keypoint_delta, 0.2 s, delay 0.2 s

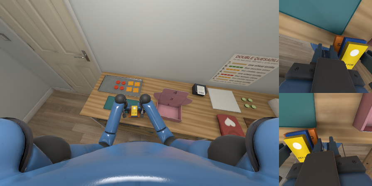R 23 778 309, -7 100 0, 100 7 0, 24. L -115 778 309, 6 100 0, 100 -6 0, 24. Base. Head 0 57. Camera 909, 0 84 54, 100 0 0

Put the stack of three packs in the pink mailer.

R498499500492499501501501501 L501500500508498501499500501 B496485493
